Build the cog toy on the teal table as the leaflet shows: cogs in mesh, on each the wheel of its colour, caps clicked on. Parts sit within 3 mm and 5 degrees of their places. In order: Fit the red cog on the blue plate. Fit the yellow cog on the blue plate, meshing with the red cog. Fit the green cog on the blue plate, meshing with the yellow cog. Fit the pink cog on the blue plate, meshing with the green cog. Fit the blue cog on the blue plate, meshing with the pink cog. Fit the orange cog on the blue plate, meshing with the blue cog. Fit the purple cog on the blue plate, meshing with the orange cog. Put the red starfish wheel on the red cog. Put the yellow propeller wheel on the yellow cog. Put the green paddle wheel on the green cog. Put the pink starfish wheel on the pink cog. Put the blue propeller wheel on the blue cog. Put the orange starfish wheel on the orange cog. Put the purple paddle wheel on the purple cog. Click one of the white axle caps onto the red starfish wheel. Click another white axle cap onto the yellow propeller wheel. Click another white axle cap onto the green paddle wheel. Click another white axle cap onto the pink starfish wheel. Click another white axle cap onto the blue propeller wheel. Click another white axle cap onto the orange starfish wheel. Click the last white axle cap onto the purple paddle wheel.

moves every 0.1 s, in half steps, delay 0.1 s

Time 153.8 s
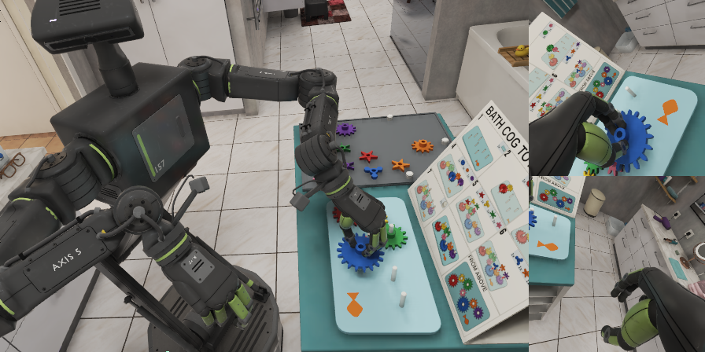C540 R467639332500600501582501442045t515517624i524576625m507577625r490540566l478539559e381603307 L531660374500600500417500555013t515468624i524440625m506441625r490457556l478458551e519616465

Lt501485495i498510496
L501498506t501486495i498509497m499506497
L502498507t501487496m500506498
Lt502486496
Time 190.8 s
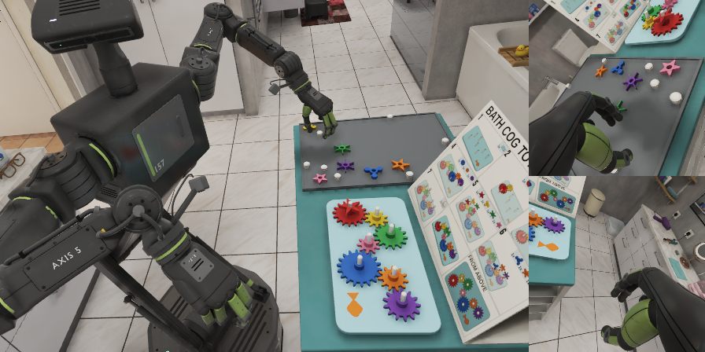C540 R467639333500600501582501442045t515517624i524576625m507577625r490540566l478539559e381603307 L521669499500600498419501559044t515483625i524424625m506423625r490460566l478461560e448596561

L489512588502496501500e450492499
L493514571502496501500e464502500
L496514548
L497510526
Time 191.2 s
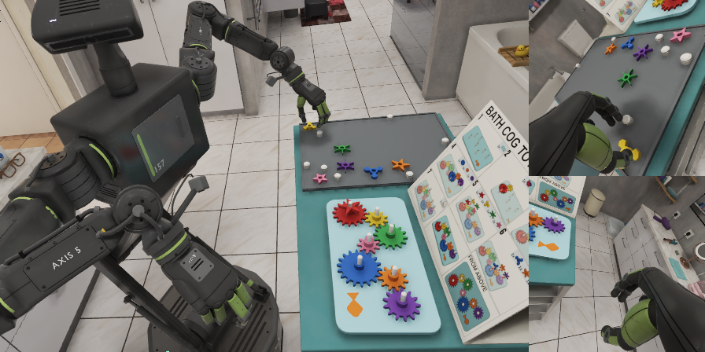C540 R467639333500600501582501442045t515517624i524576625m507577625r490540566l478539559e381604307 L519673518500600499417501555044t515483625i524424625m506423625r490460566l478461560e437594561

L499506512
hold
hold
hold
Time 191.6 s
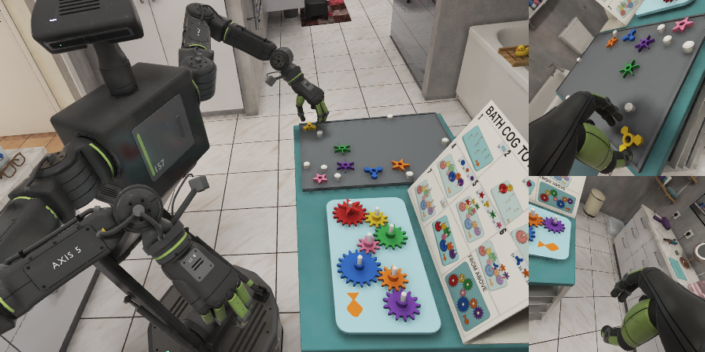C540 R467639333500600501582501442045t515517624i524576625m507577625r490540566l478539559e381603307 L518674522500600499417500555044t515483625i524424625m506423625r490460566l478461560e435595561

hold
hold
L502500497
hold
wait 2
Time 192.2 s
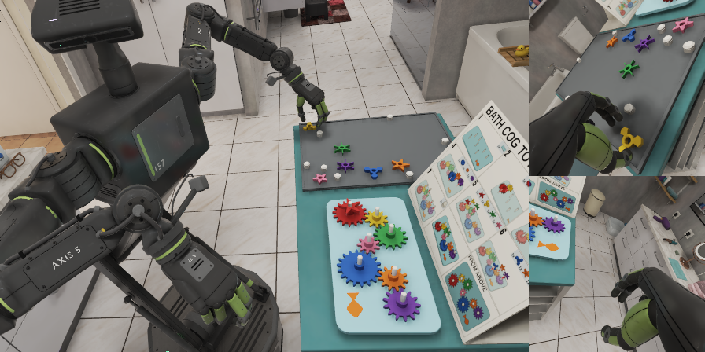C540 R467639333500600501582501442045t515517624i524576625m507577625r490540566l478539559e381603307 L519674522500600499417500555044t515483625i524424625m506423625r490460566l478461560e436595561

L500514497500498500500
L500526497500496500500
L501522498
L501512498
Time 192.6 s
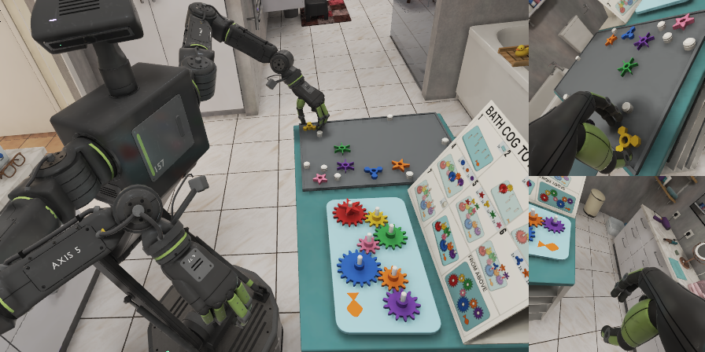C540 R467639333500600501582500442045t515517624i524576625m507577625r490540566l478539559e381603307 L519677521500600499416500554044t515483625i524424625m506423625r490460566l478461560e438595561

hold
hold
hold
L500500500t500495499i500504500m500504500
hold
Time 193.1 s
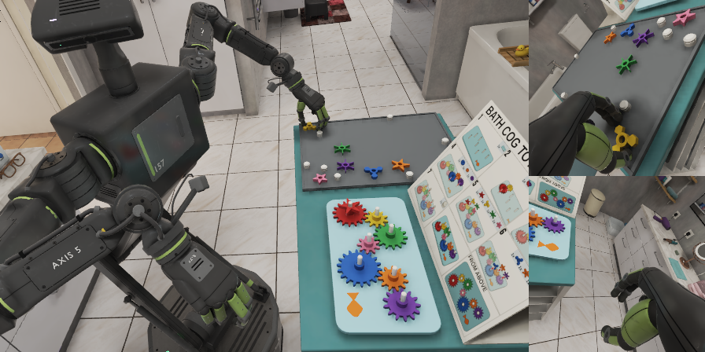C540 R467639333500600501582501442045t515517624i524576625m507577625r490540566l478539559e381603307 L519679521500600499416500554044t515482625i524424625m506423625r490460566l478461560e439595561

Lt500495500i500504500m500504500
Li500504500m500504500
Lt500497500i500504500m500504500
Lt500499500i500501500m500501500
